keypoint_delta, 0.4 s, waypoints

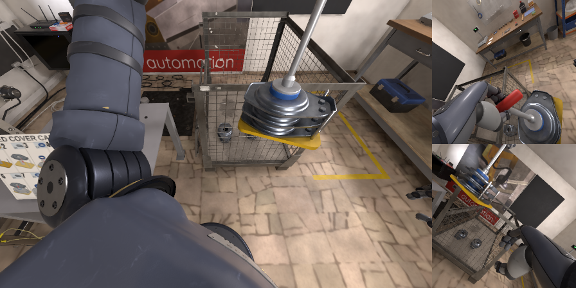R 465 352 78, -6 88 47, -11 -47 88, 30, tips 15 24 125, 24 69 125, 6 69 125, -10 40 66, -21 39 60. L 183 33 356, -1 100 0, -88 -1 -48, 9, tips 17 -39 122, 22 -64 125, 4 -62 125, -10 -43 56, -22 -42 51. Base. Head 38 54. Camera 1357, 0 81 59, 100 0 0

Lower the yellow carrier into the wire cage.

R498499497500497505501501497t500500500i500500500m500500500r500500500l500500500 L496488497510500504495499495t503469482i499519492m502516491r500501500l501501501 B510500511 E499499
